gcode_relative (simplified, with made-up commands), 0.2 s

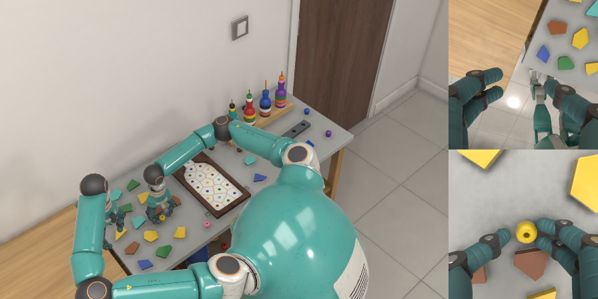R 516 -18 19, 1 1 -100, 49 87 1, 27, tips 0 -22 145, 12 23 146, -12 21 147. L 476 240 253, 0 0 -100, 0 -100 0, 45, tips 0 32 146, 12 -30 147, -12 -30 147. Base. Camera -272 726 1434, 39 -58 -71, -86 -51 -4

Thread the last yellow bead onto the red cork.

T1 G91 G1 X-0.7 Y0.1 Z-2.5 A0.0 B0.0 C0.0 S19.4
T1 M100 (thumb) 0.0 3.3 0.0
T1 M100 (index) 0.0 -2.3 0.0
T1 M100 (middle) 0.0 -2.9 0.0
T2 G91 G1 X0.0 Y0.0 Z0.0 A0.0 B0.0 C0.0 S45.9
